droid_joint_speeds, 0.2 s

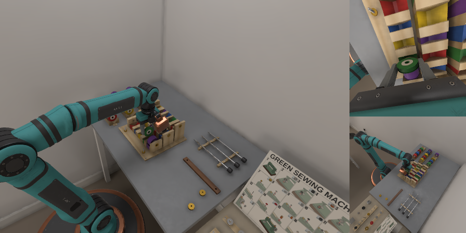R joints -36 -21 120 0 81 104, 366 225 94, 0 0 -100, 92 39 0, 55. Camera 246 -585 811, 24 76 -61, 96 -26 6

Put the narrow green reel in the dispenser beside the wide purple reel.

[0.00, 0.00, 0.03, 0.00, -0.03, 0.00, 0.59]
